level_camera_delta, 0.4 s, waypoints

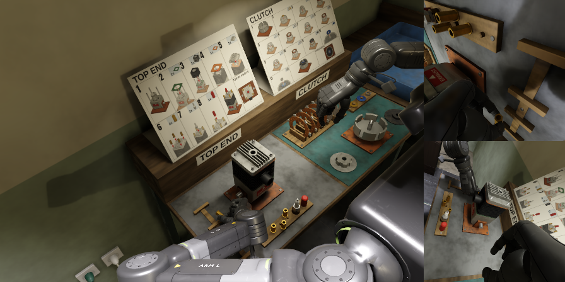R 285 696 714, 0 100 0, -99 0 -16, 13, tips 16 27 124, 16 66 126, 6 44 74, -10 40 66, -21 39 59. L -52 893 526, -76 50 41, -65 -50 -58, 2, tips 15 -35 124, 16 -57 125, 7 -45 63, -10 -42 56, -22 -41 51. Base. Camera 1787, -7 72 69, 100 10 0

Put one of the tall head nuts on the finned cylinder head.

R500500500500500500499t500499500i500500500m500500501r500500500l500500500 L500475500508495487498t501488496i502512496m500500500r500498499l500500500 B500500500
